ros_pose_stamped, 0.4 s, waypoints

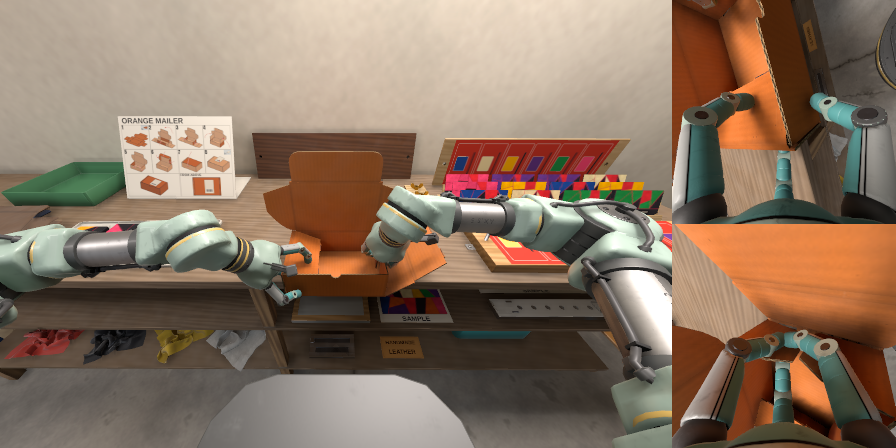R 520 -110 43, 49 1 -87, -76 49 -43, 0, tips 0 -5 145, 5 3 145, -9 3 146. L 450 97 45, 39 -47 -79, -92 -19 -34, 66, tips 0 42 146, 38 -24 146, -32 -18 146. Base. Head 0 37. Camera 112 1 453, 79 0 -61, 0 -100 0
right_pose: {position: {x: 0.5201, y: -0.1098, z: 0.0431}, orientation: {x: -0.490, y: 0.834, z: -0.125, w: 0.223}}
right_gripper: {position: 0.0000}
right_thumb: {thumb_x: 0.0000, thumb_y: -0.0053, thumb_z: 0.1445}
right_index: {index_x: 0.0045, index_y: 0.0029, index_z: 0.1449}
right_middle: {middle_x: -0.0093, middle_y: 0.0034, middle_z: 0.1464}
left_pose: {position: {x: 0.4495, y: 0.0969, z: 0.0453}, orientation: {x: 0.704, y: -0.633, z: 0.318, w: 0.045}}
left_gripper: {position: 0.0663}
left_thumb: {thumb_x: 0.0000, thumb_y: 0.0417, thumb_z: 0.1462}
left_index: {index_x: 0.0377, index_y: -0.0241, index_z: 0.1462}
left_middle: {middle_x: -0.0320, middle_y: -0.0184, middle_z: 0.1460}
base: {forward: 0.0000, left: 0.0000, turn_left: 0.000}
head: {pan: 0.000, tilt: 0.650}

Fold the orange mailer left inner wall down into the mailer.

right_pose: {position: {x: 0.5205, y: -0.1101, z: 0.0406}, orientation: {x: -0.492, y: 0.834, z: -0.124, w: 0.218}}
right_gripper: {position: 0.0445}
right_thumb: {thumb_x: 0.0000, thumb_y: 0.0229, thumb_z: 0.1221}
right_index: {index_x: -0.0299, index_y: -0.0166, index_z: 0.1087}
right_middle: {middle_x: 0.0295, middle_y: -0.0168, middle_z: 0.1073}
left_pose: {position: {x: 0.4437, y: 0.1011, z: 0.0390}, orientation: {x: 0.705, y: -0.671, z: 0.225, w: 0.032}}
left_gripper: {position: 0.0511}
left_thumb: {thumb_x: 0.0000, thumb_y: 0.0357, thumb_z: 0.1452}
left_index: {index_x: 0.0298, index_y: -0.0170, index_z: 0.1452}
left_middle: {middle_x: -0.0269, middle_y: -0.0154, middle_z: 0.1450}
base: {forward: 0.0000, left: 0.0001, turn_left: 0.000}
head: {pan: -0.001, tilt: 0.650}
